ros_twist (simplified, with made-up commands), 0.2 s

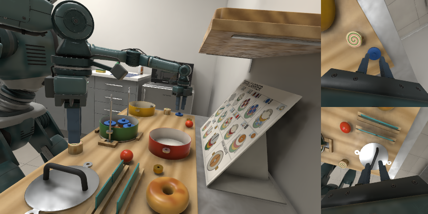R 435 -298 962, 0 0 -100, 50 -87 0, 23. L 615 376 876, 1 1 -100, 71 71 1, 29. Base. Camera 650 -600 1127, -14 96 -26, 98 18 11

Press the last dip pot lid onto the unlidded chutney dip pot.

right_twist: {linear: {x: 0.000, y: 0.000, z: 0.000}, angular: {x: 0.00, y: 0.00, z: 0.00}}
right_gripper: {position: 0.023}
left_twist: {linear: {x: -0.001, y: -0.005, z: -0.039}, angular: {x: 0.00, y: 0.00, z: 0.00}}
left_gripper: {position: 0.029}
cmd_vel: {linear: {x: 0.000, y: 0.000}, angular: {z: 0.00}}
